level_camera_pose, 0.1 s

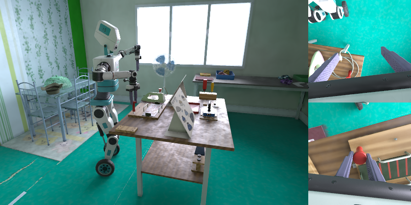R -183 551 1628, 0 100 -1, 63 0 78, 38. L -199 369 2365, 0 100 0, -2 0 100, 128. Base. Camera 679, 0 32 95, 100 0 0
R454638657500600499563500578038 L450592841500600500498500600128 B500500500

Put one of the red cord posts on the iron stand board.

R454639657500600499563500578028
